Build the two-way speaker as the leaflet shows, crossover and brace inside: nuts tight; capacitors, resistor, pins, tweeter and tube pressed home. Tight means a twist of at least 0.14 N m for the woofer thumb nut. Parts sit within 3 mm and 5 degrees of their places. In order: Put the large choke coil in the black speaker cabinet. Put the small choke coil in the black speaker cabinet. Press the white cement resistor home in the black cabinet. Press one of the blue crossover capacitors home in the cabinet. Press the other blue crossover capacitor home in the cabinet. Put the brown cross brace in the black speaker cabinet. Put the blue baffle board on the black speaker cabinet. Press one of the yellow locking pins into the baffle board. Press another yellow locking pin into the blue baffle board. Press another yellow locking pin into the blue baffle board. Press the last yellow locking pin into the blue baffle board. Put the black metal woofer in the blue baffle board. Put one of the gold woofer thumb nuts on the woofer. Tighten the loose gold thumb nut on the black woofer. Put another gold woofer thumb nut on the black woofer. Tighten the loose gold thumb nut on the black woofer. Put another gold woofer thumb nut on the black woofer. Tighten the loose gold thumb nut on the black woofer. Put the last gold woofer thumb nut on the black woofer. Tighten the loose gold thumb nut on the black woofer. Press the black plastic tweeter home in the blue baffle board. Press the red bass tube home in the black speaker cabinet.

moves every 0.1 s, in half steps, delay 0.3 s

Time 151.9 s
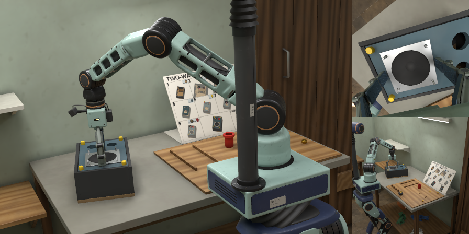C518 R425669676500600501486499599126e487560625

R579464562501528504500e540462511
R590484570499532506493e539468517
R598498577499534506500e538474525
R599504577501534506493
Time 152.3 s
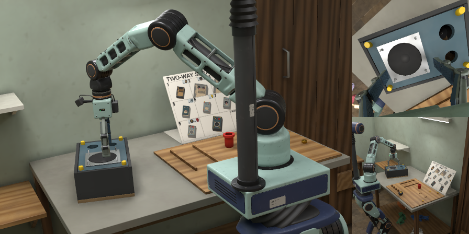C518 R432661681498600502494498600116e493554626

R597510575501534506500
R595512576501534504493
R600512579503536504500
R598510577503534506494e522496531
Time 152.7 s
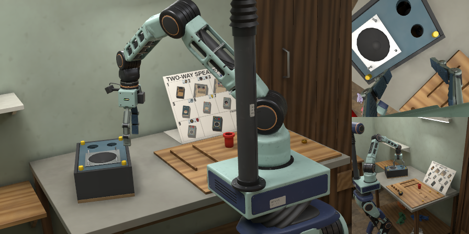C518 R453659697493600502519499598104e501548631

R595510574503534506500
R595512576505534503494
R600512579505536505500
R597510575505534505493
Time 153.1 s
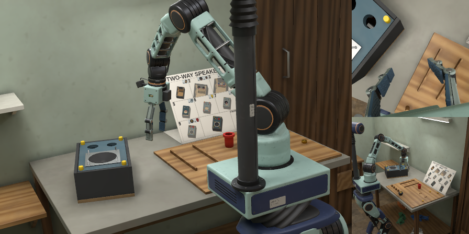C518 R474661714490599506544499590092e507546639

R599510577505534503500e520514544
R598510577505534503493e518520546
R595510576506534503500e521520548
R599512575506536503494e523522547
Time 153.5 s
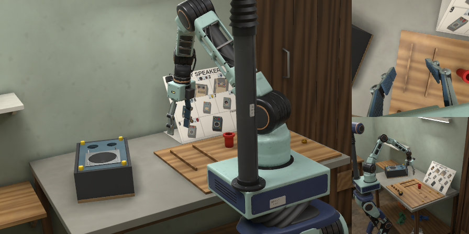C518 R496664730488599511566499575081e513547648

R599510577506536503500e525526551
R595510576506534503493e527530551
R598510577508534503500e527534551
R602512579508534501493
